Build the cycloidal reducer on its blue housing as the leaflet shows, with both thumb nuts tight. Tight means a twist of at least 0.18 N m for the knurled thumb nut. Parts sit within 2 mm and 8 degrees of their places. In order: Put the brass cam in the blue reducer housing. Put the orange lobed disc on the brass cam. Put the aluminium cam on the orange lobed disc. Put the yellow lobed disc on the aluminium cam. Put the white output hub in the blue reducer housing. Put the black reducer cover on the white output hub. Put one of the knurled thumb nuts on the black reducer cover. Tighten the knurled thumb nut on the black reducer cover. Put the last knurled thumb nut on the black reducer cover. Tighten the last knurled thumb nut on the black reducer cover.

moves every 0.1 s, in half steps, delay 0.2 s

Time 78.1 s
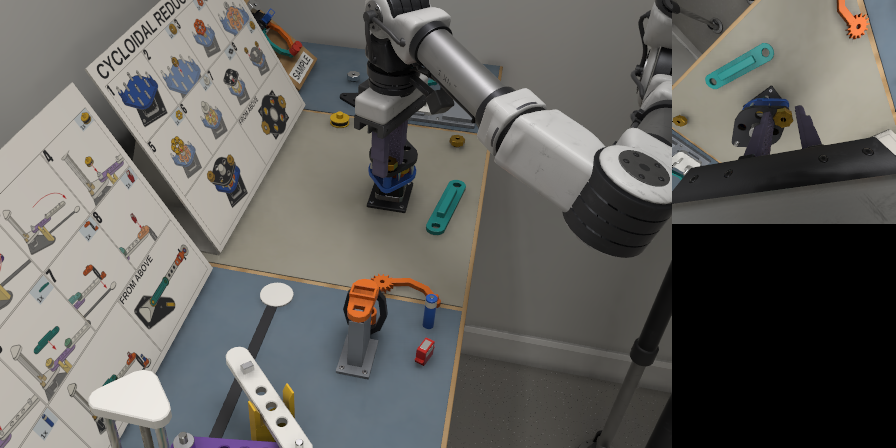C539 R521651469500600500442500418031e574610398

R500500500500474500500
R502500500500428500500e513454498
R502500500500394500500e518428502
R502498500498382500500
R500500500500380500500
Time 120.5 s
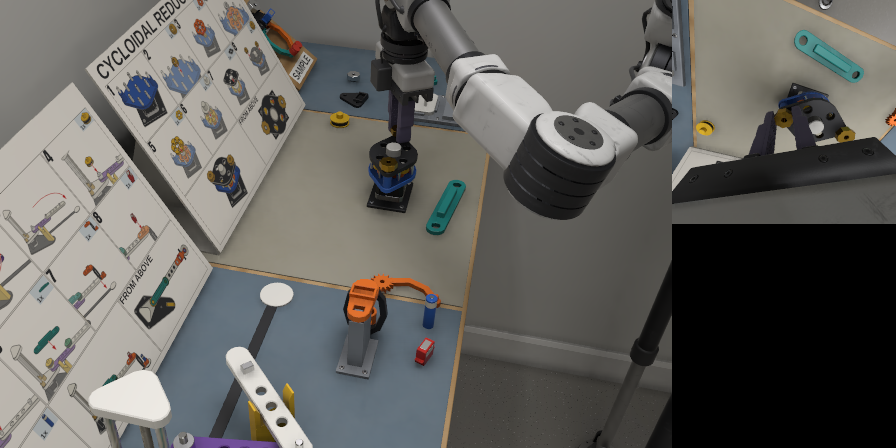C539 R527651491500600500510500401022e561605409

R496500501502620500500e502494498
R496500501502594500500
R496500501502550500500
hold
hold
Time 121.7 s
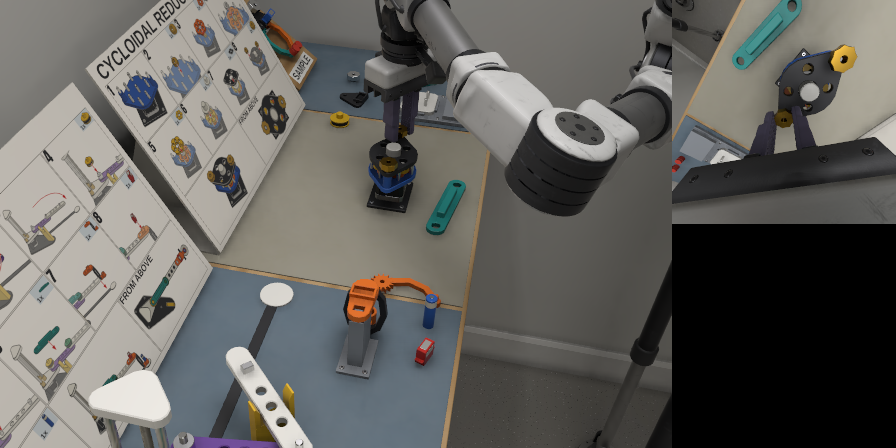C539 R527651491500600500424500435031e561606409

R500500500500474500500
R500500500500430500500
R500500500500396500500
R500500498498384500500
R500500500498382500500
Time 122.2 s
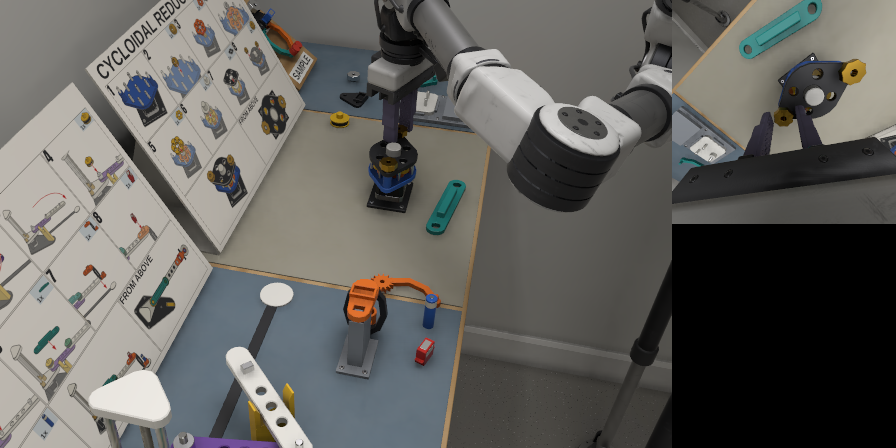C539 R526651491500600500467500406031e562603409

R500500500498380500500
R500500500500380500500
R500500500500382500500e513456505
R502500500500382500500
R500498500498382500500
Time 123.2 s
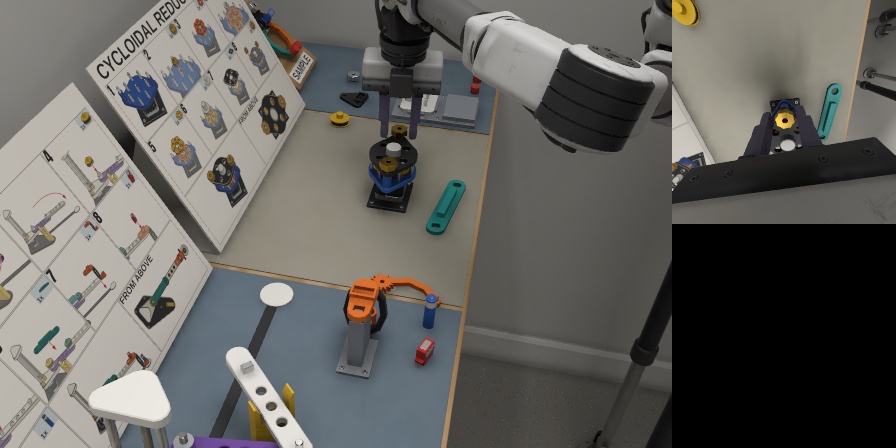C539 R526651491501600500598499521031e566588410

R500500500498382502500e500502498
R500498500500382500500
R500500500500382500500e500504498
R500500500498382500500e500500500
R500500502498382500500e496508499
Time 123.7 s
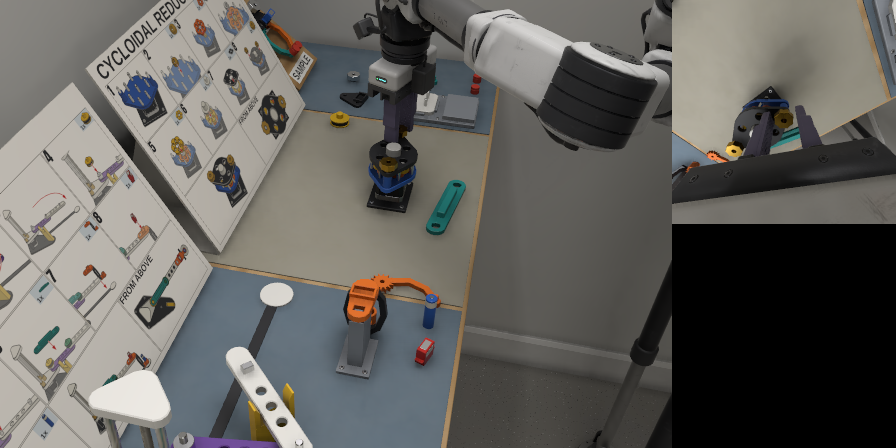C539 R526651491500600500540500592031e566587410

R500500500498382500500e500500500
R500500500500382500500e502498500
R500500500498382500500e500500498
R500500500498380500500e502492502
R500500500498380502500e498504500
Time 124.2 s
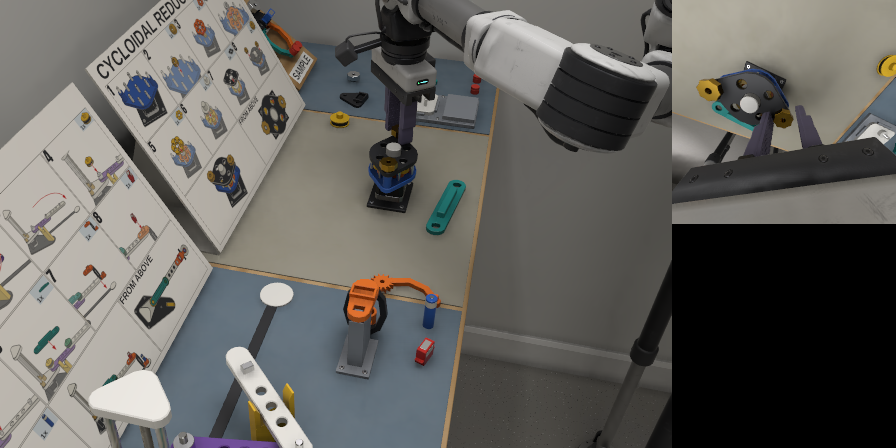C539 R526651491500600500432500573031e566588410

R500500500498382502500
R500500500500408500468e504486503
R500500500500452500500
hold
hold
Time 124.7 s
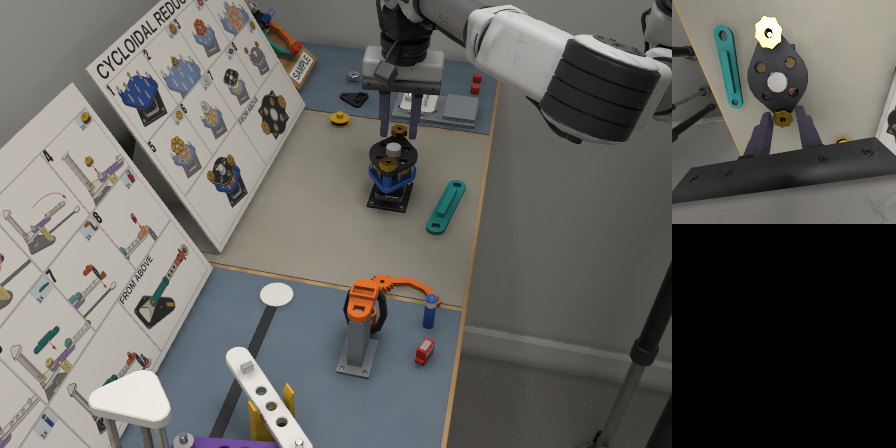C539 R527651491500600500400500508023e567586410

hold
hold
R498500500500526500500
R498500500500574500500
R498500500502610500500
R498500500502622500500
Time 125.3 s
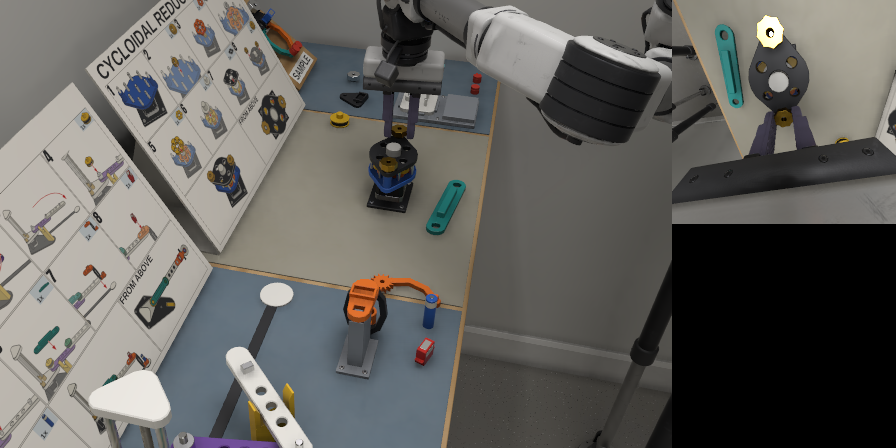C539 R527651491500600500404500529022e566588410

R498500500502624500500e487550493
R496500499502626500500
R496500501502626500500
R496500501502626500500
R496500501502626500500
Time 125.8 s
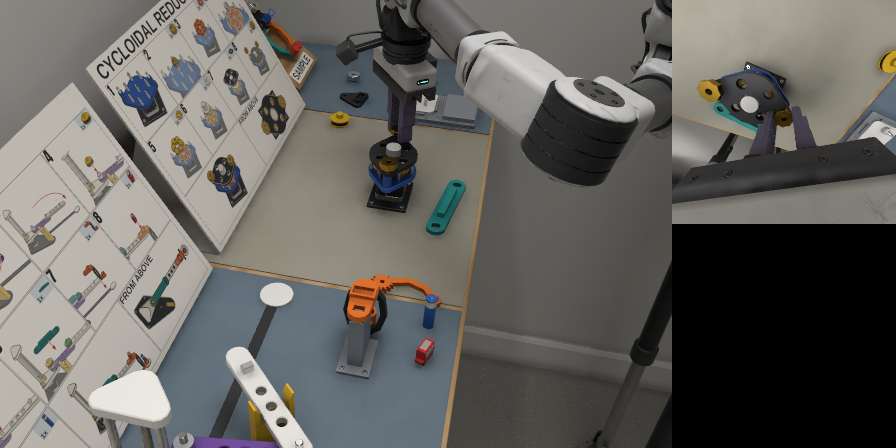C539 R527651491500600500493500600022e563599409

R496500501502624500500
R496500501504624501500
R496500501504626501500e500510498
R496500501504626501500
R496500501502626500500e498510500
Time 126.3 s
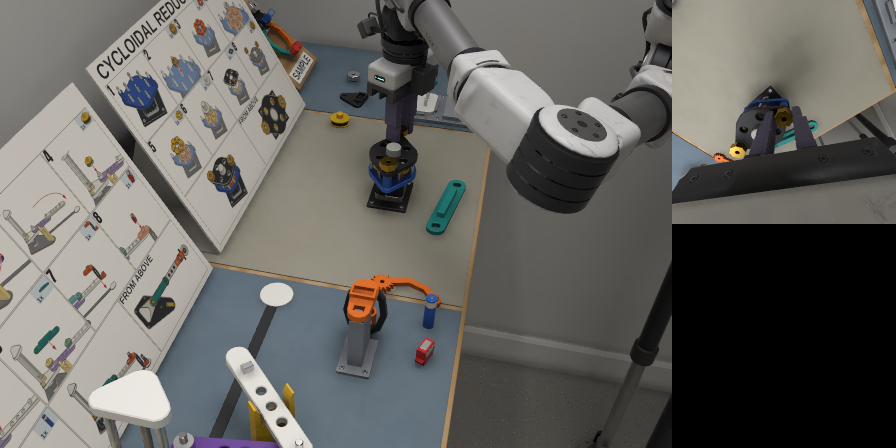C539 R527651491500600500580500560023e561605409

R498500502502626500500e502492500
R498500502502624500500
R498500502502624500500e498508502
R498500502502626500500e502492500
R498500502502626500500
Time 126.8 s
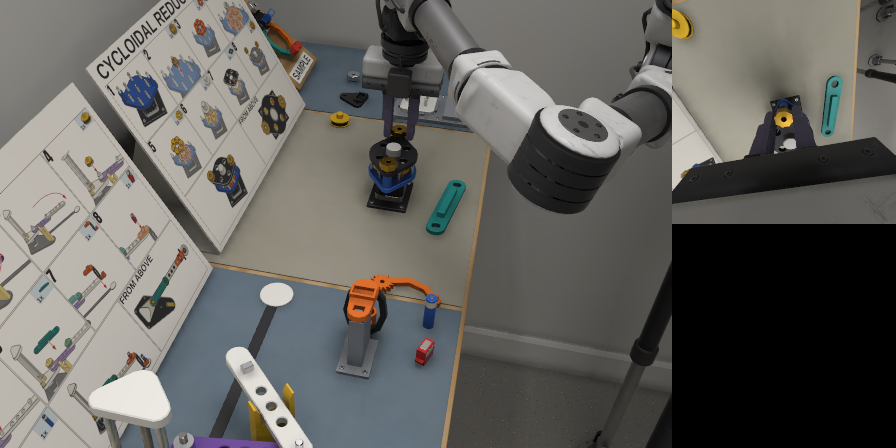C539 R527651491500600500584500446022e561606409

R498500502502624500500
R498500502502624500500e500498502
R498500502502626500500e502488502
R498500502500600500500
R500500500500554500500
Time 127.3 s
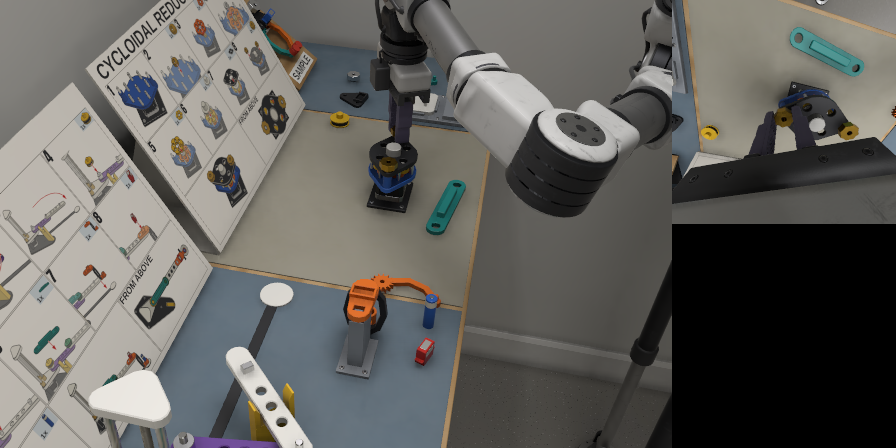C539 R526651491500600500502500400023e561605409

hold
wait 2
R502500500500502500510
R502500500500502500509
hold
hold
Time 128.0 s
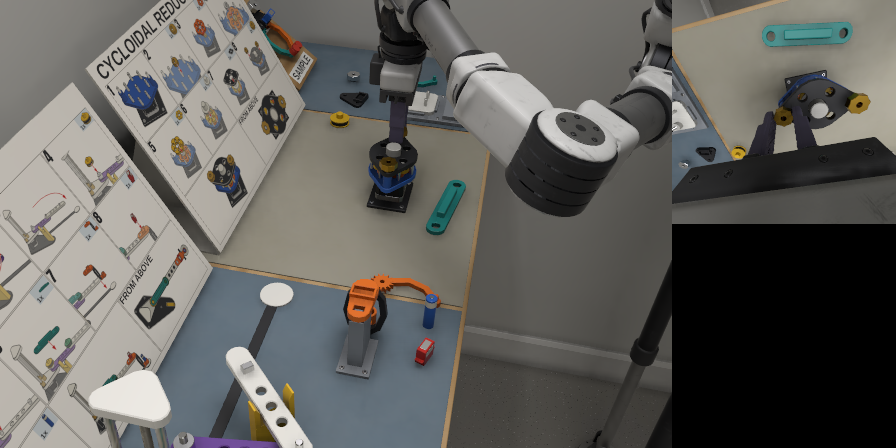C539 R526651491500600500479500402029e561606409

hold
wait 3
R498486500
R498466500499500504537
R494440501504498521500
R490420500508494540500
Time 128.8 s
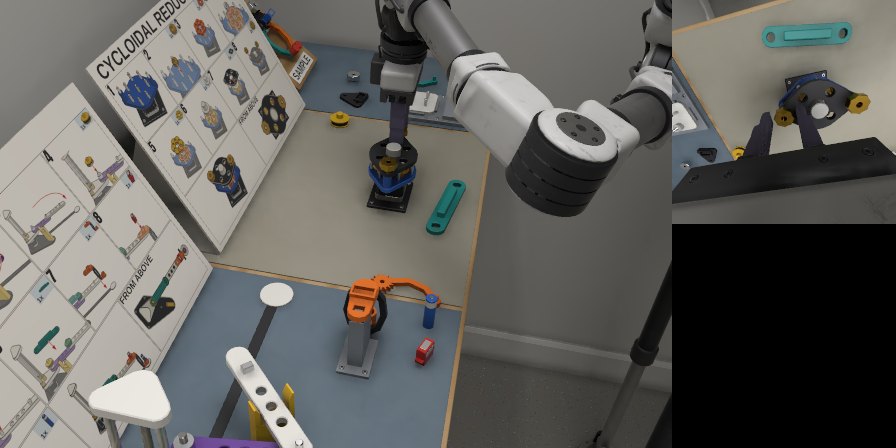C539 R526648491499600500479500402033e561604409

R486414499512494553500
R485420501511494555500
R489438502508496542500
R494456501505496525500
R496478499502498511500
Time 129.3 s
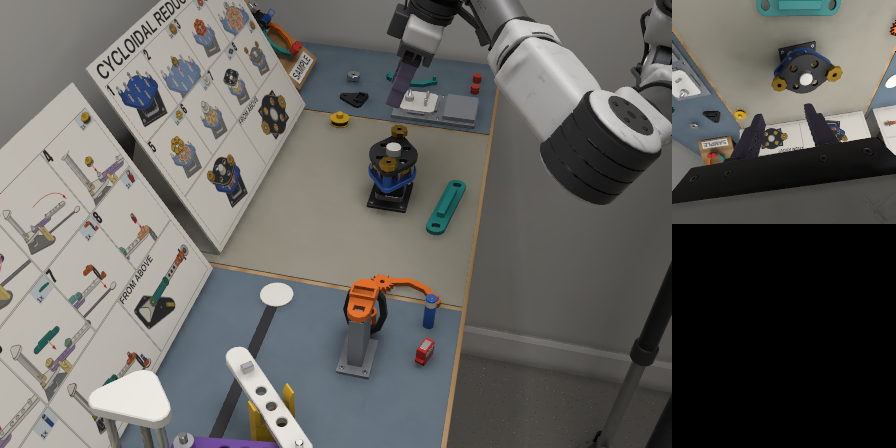C539 R524628492460591507483500402070e570597403

R498494500501500504500
hold
hold
hold
hold
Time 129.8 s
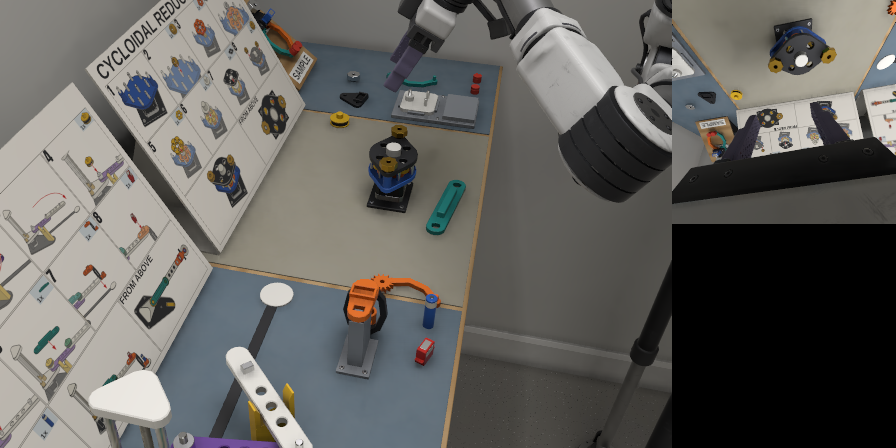C539 R523625492455589507483500401070e572596402

hold
hold
hold
hold
hold
